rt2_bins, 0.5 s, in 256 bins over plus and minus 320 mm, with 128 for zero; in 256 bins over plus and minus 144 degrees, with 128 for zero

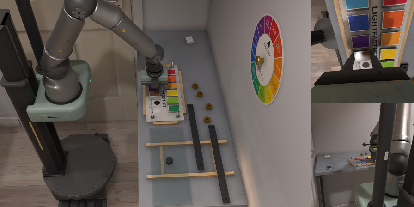R 441 -28 27, 0 0 -100, 100 0 0, 47. Base. Camera 406 -1027 1103, 3 66 -75, 100 -4 0

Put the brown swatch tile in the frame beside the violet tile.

0 128 128 128 128 128 128 121 128 128 128
